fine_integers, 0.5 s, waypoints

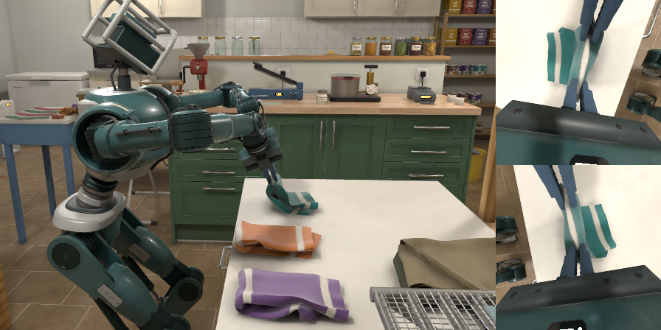R 464 -43 901, 32 41 -85, 93 4 36, 7. L 459 48 902, 35 -30 -89, -93 -3 -36, 8. Base. Camera 459 -1314 1312, -5 96 -28, 100 5 0
46380,-4257,90144,-19808,-22382,-8356,715,45933,4773,90222,-20986,21562,-7373,760,0,0,0

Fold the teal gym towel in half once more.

43842,-4325,87368,-19799,-22549,-8932,510,43457,4823,87421,-20575,21327,-7697,549,-14,-18,0
